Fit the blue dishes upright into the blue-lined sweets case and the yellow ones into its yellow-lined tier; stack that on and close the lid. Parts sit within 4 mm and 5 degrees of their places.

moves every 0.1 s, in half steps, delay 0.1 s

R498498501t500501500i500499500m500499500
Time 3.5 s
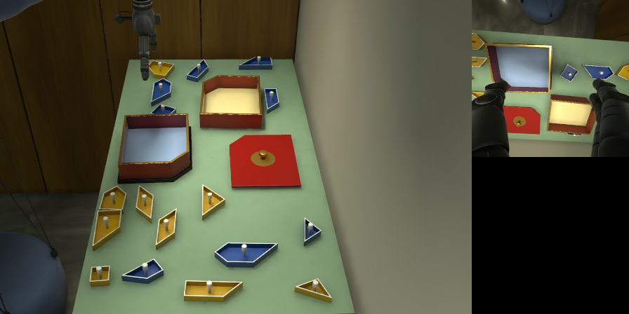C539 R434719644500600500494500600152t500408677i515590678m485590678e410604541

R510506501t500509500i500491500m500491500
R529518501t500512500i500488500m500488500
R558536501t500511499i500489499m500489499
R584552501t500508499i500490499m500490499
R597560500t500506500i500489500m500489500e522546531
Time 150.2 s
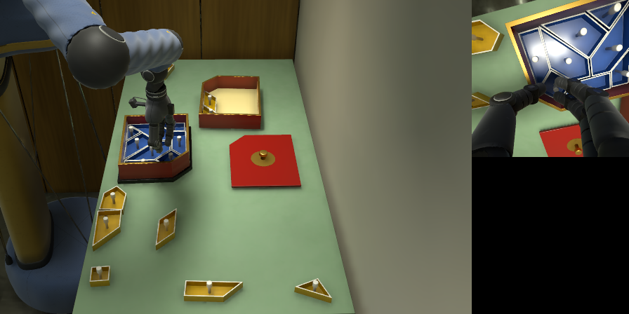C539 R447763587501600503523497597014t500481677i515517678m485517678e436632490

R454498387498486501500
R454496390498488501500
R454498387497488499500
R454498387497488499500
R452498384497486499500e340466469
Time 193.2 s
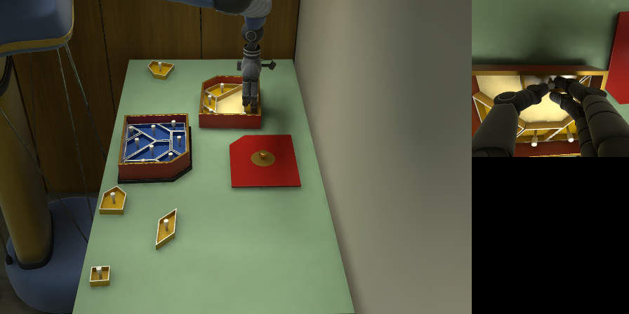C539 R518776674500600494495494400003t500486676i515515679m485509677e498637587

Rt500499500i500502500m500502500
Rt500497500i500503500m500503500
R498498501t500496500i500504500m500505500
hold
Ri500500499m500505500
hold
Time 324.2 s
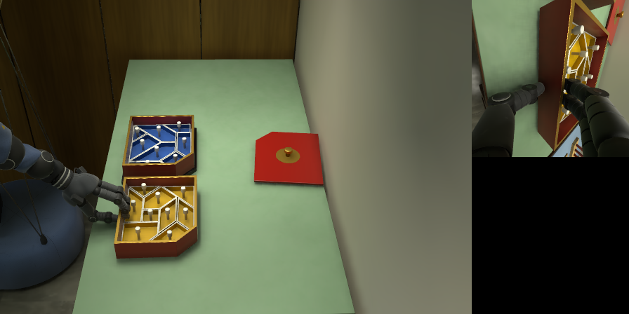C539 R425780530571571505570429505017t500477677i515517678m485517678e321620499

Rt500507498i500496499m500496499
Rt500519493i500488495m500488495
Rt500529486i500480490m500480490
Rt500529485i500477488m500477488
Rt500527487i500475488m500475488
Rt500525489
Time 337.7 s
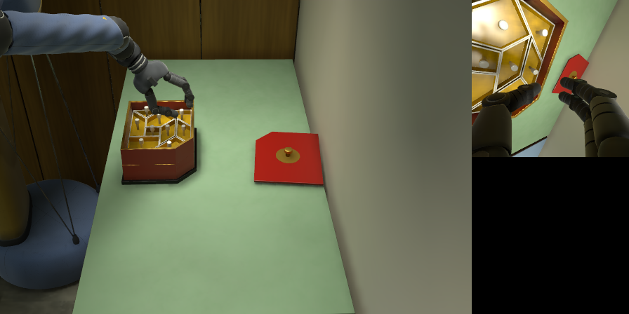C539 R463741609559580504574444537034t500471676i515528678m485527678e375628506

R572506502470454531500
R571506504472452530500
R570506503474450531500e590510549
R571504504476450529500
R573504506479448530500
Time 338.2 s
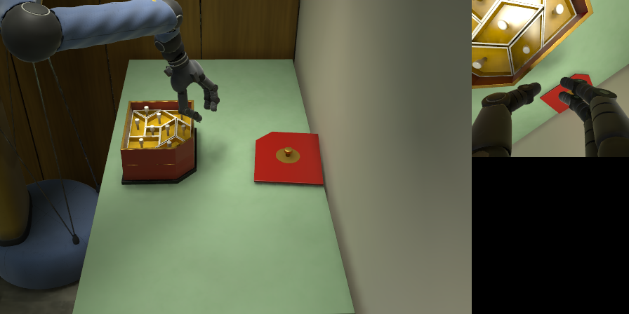C539 R482744609534594503558476578034t500471676i515528678m485527678e396633516

R575508507482446531500
R593514505486446530500
R609518504489450528500
R625522506493458523500e611510605
R629528506496468517500e605504609
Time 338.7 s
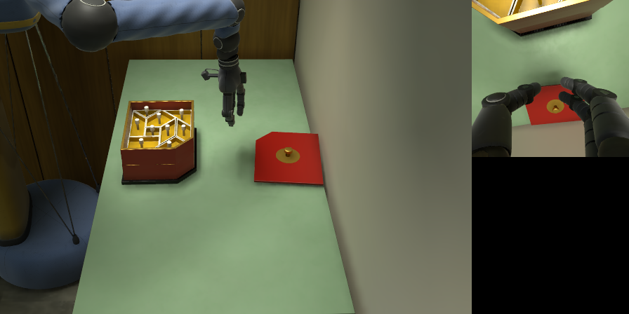C539 R507749610506600501518498598034t500471676i515528678m485527678e422636535

R632530506498482508500e601494614
R628530504497492502500e585502612
R627528502e578514616
R617530501e571508619
R596524503e561506611
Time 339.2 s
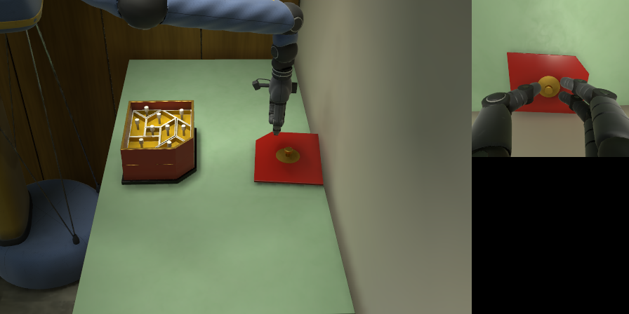C539 R541757610498600501506499600034t500471676i515528678m485527678e446636565

R575516502e543514594
R542508502
hold
R499498498
hold
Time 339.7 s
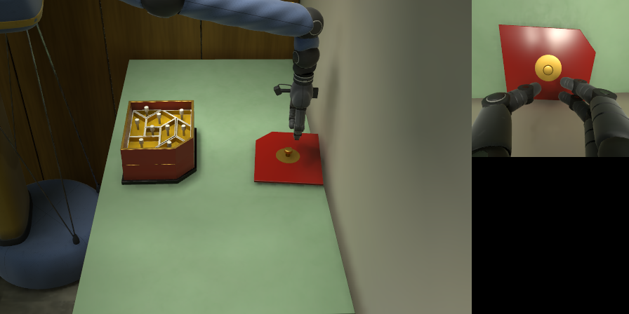C539 R555761611499600500506500600034t500471676i515528678m485527678e456637583

hold
R493508500
R485522498
R477542493
R473558491
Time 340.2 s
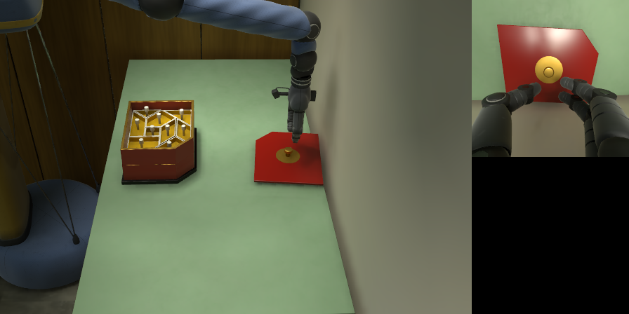C539 R553765610500600500506500600034t500471676i515528678m485527678e455638581

R478564495
R488558500
R498540504
R497520502
hold
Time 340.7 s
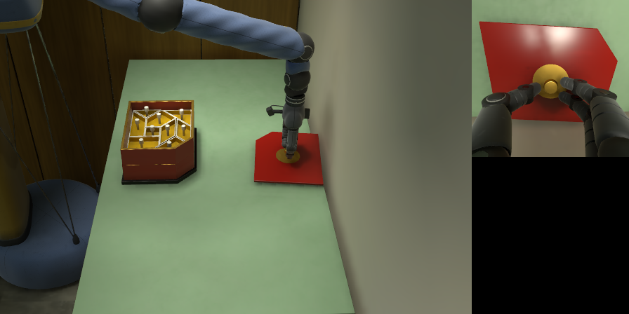C539 R550779609500600500506500600034t500471676i515528678m485527678e454647583

hold
hold
R498496501
hold
Rt500503500i500497500m500496500
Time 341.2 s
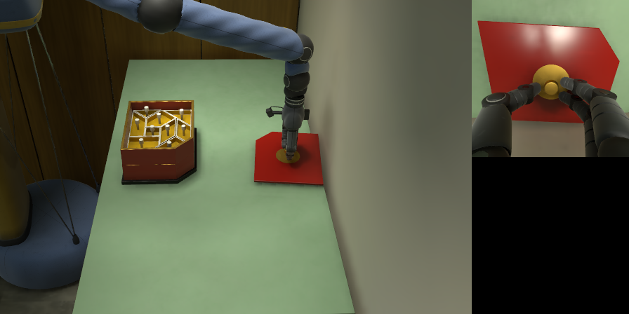C539 R550780609500600500506500600034t500471676i515528678m485527678e454648582

Rt500504500i500495500m500494500
Rt500504500
Rt500504500i500495500m500494500
Rt500504500i500495500m500494500
Rt500504500i500495500m500494500
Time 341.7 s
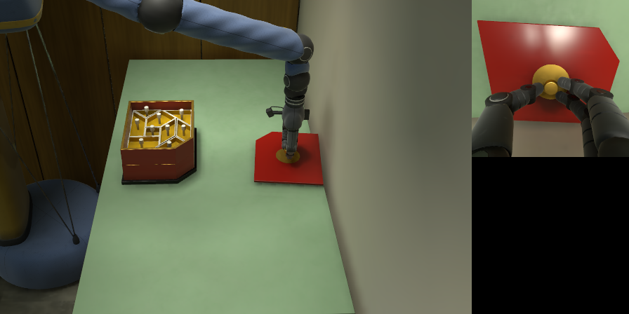C539 R550780609500600500506500600022t500476676i515522678m485520678e454648582

Rt500501500i500499500m500494500
Rt500499500m500494500
Ri500501500m500494500
Rt500505499i500496499m500497499
Rt500517494i500487495m500489494
Rt500523490i500481493m500484492
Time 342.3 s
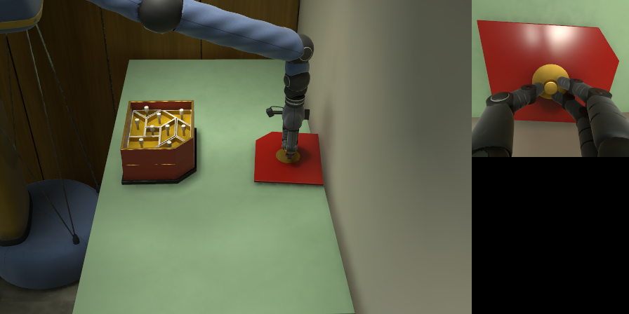C539 R550780609500600500506500600018t500477677i515521678m485513679e454648583

hold
Rt500521491i500481493
Rt500523490i500479492m500486494
hold
Rt500524489m500486494
Ri500478492
Rt500525488i500477491m500485493
Rt500527487i500476490m500484493
R496494500t500529486i500474489m500482492
Rt500529485m500483492
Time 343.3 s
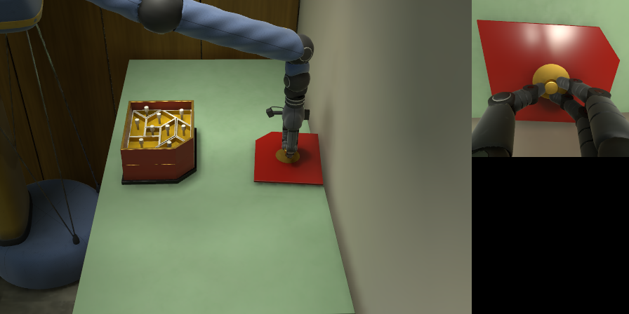C539 R550780609500600500506500600011t500480676i515520678m485508676e454648582

Ri500473488m500486493
Rm500487494
hold
R496492500
R493486500
R482470502
R465448501
R457434499i500472487m500488494e481464451
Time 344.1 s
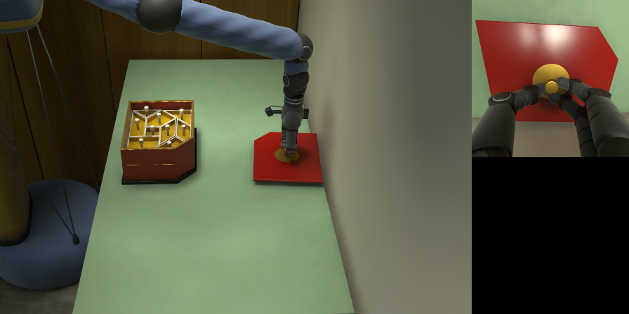C539 R549778609500600500506500600010t500481675i515520678m485506676e452646579

R458440498e485470462
R472458501e490484480
R487482501e501498502
hold
Rm500489495
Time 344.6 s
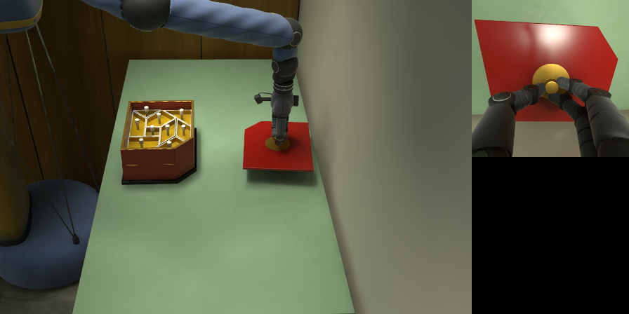C539 R541767608501600500506500600010t500481675i515520678m485506676e448639568

hold
R491480501500496500500
R483458499500486500500
R475428497500476500500
R465402496500464500500
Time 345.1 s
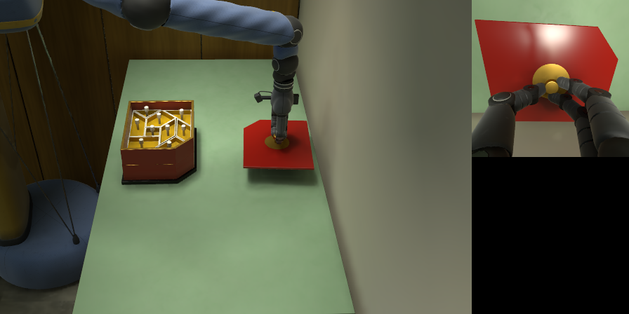C539 R540764608500600500501500600010t500481675i515520678m485506676e447637566

R457392496500454500500
R449404494500448500500i500471487m500490496e475448457
R444434493500442500500
R441466493498438501500e478452469
R441490493499436503500e482460476
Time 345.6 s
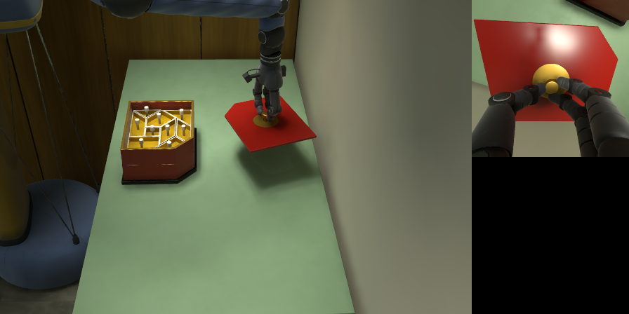C539 R529742606502600500460501592010t500481675i515520678m485506676e439623552

R442494494499434503500
R438496492500434500500
R438494492500436500500i500470486
R436494493498436501500
R440494495498436501500
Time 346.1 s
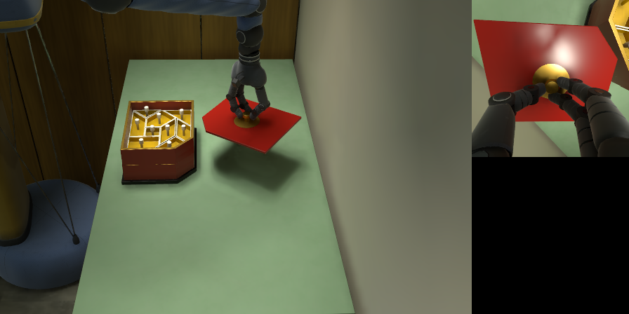C539 R514741604502600500415502553010t500481675i515520678m485506676e431617542

R439494494500436500500
R441494493500436500500
R441494493498436501500e471488473
R439494494498436501500i500470485m500491496
R440492495498436501500
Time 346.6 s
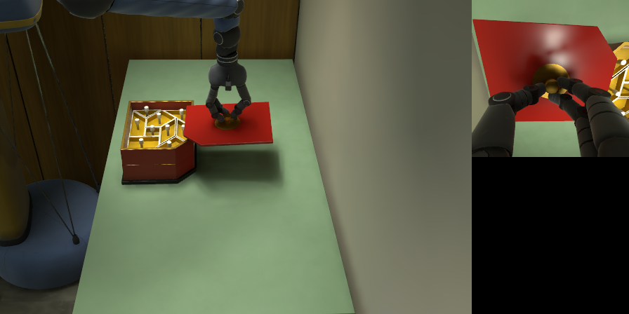C539 R498741601502600500400502495010t500481675i515520678m485506676e422615534

R438494492498436501500
R441494493500436500500
R441496493500436500500
R439496494497436499500
R439494494497436499500
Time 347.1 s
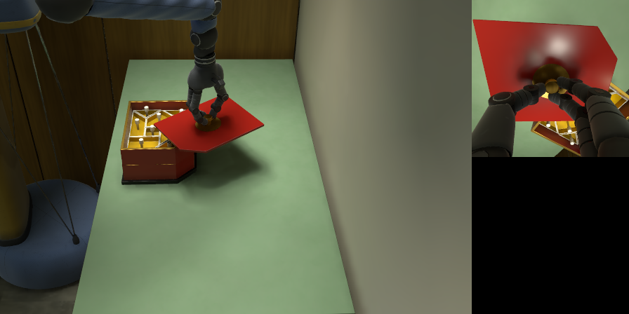C539 R483741599503600500420502439010t500481675i515520678m485507676e412615526

R440494495498436501500
R441494493498436501500i500469485m500492497
R441496493498436501500
R439496494497436499500e458502475
R445494495497442499500e462502477
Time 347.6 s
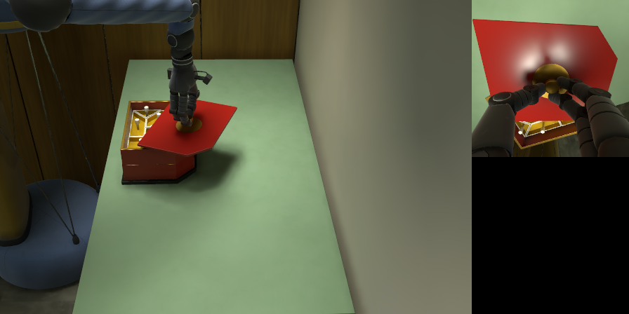C539 R467741597503600500469501405010t500481675i515520678m485507676e402617519

R457492496498454501500e469504482
R472494497498472501500e482506490
R487496501500488500500e491498496
Re496500498
hold
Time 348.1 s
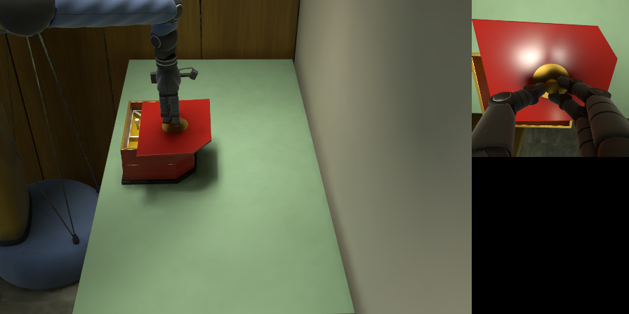C539 R458742595504600499504499400010t500481675i515520678m485507676e396617515

hold
R486494511498500501500
R472494527
R460494545i500468484m500493498
R448494557498502501500
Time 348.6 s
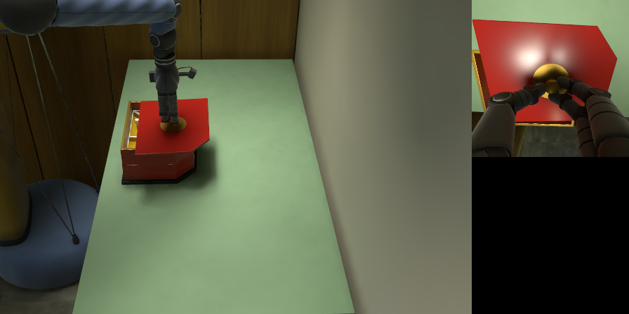C539 R456742598503600499504499400010t500481675i515520678m485507676e397617516

R447496558
R452502552498500501500
R468510532499500503500
R486516511
R497514502
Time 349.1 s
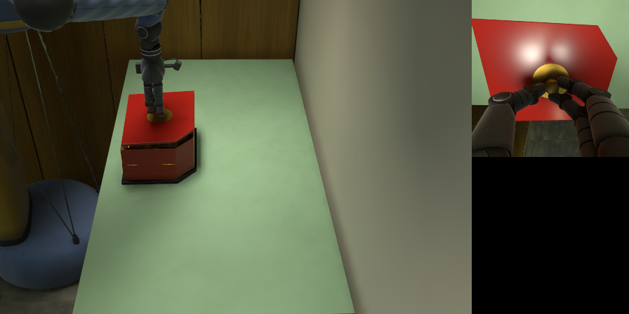C539 R444743610502600497503497400010t500481675i515520678m485507677e405617521

R494508499
R493502497
R492496495
R493496497
R493500497498500501500
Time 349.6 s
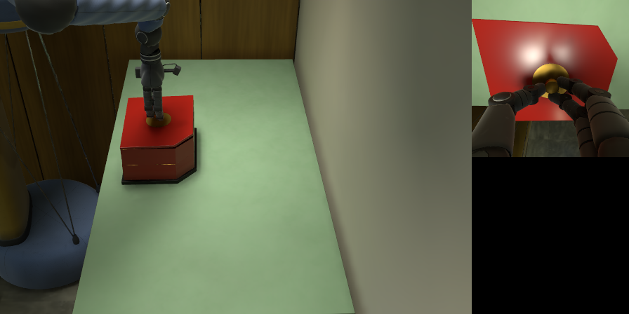C539 R443746610502600498503498400010t500481675i515520678m485506677e405618520

R497504499497500502500
R498506501497500502500i500468483m500495498
R498502501
R498498501498500501500
R498496501
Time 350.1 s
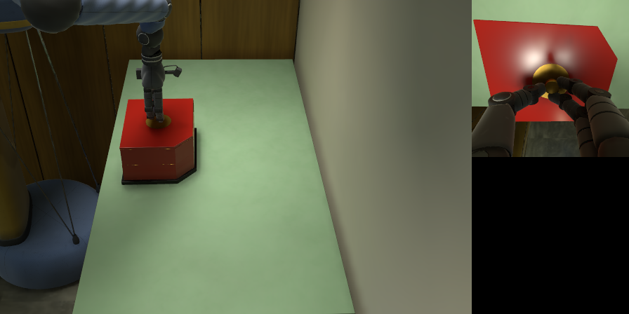C539 R443748610500600496503496400010t500481675i515520678m485506676e407619522

hold
hold
R497498499t500515494i500483493m500497499
Rt500499500i500499500m500499500
Rt500499500i500501500m500502500
Rt500498500i500502500m500503500
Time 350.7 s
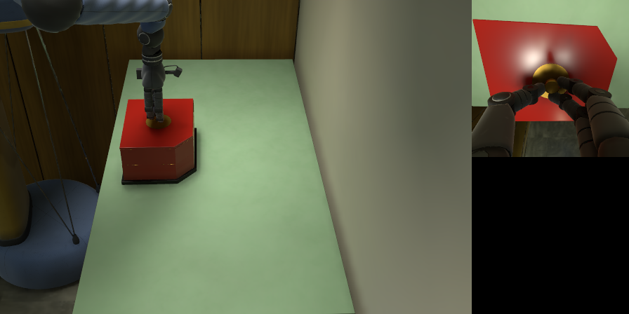C539 R443748610500600496503496400012t500479676i515521678m485506676e408619522

Rt500498499i500503499m500505500
Rt500492500i500507500m500515501
R499498503t500490501i500508500m500523502
Rt500493501i500504500m500522501e500496500
Rt500499501i500499500m500509501
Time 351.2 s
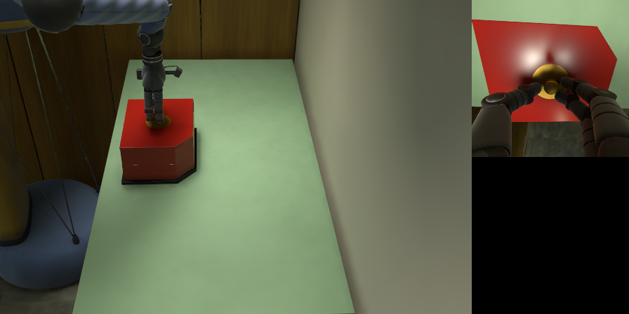C539 R444748610500600496503496400034t500470676i515529678m485524677e408619522

Ri500498500m500501500
Rm500497500
Rm500498500
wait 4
R498498501
hold
hold
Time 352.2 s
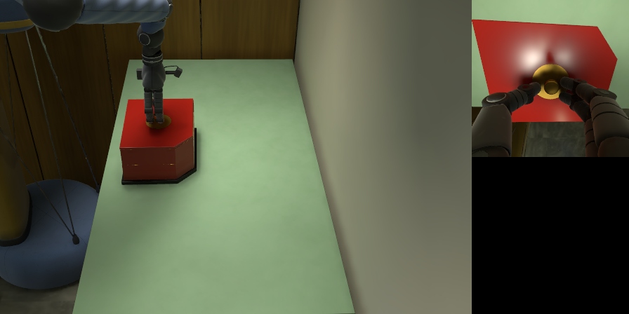C539 R444748610500600496503496400035t500471677i515528678m485528678e408618523

R498498504
hold
R497496502
R498484501
R496468500
R489450493
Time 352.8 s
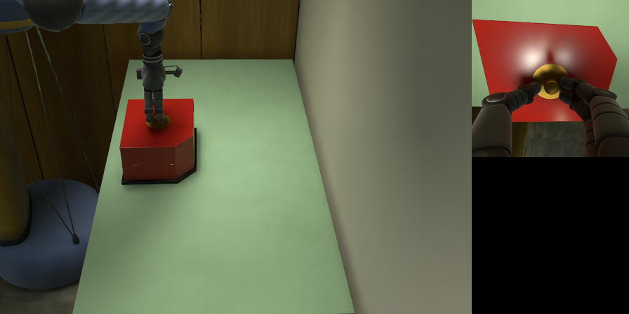C539 R444748610500600496503496400035t500471677i515528678m485528678e408618523

R479438482
R460440459
R440450436
R430458424
R433464429
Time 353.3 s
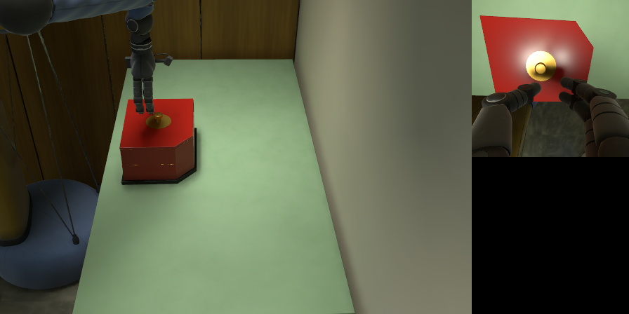C539 R436734601501600496503496400035t500471677i515527678m485528678e391617513

R455476455
R479488482
R493494497
R496496498
R492494495
